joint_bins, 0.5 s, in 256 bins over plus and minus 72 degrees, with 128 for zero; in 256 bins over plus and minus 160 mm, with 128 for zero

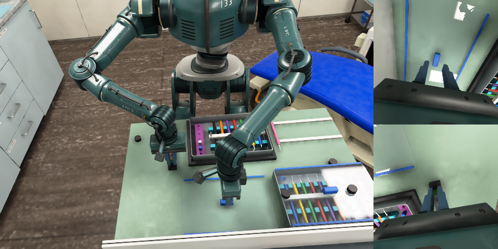R joints 74 34 -94 97 74 -79 -120, 447 -125 882, 1 0 -100, 11 -99 0, 10. L joints 84 6 -104 48 -85 75 -44, 588 62 909, 0 0 -100, -100 -8 0, 34. Torso joints 456. Base. Camera 995 27 1647, -68 -11 -72, -7 99 -8

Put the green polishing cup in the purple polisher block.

137 129 130 141 135 119 138 0 128 128 128 128 128 128 128 78 127 128 128 128
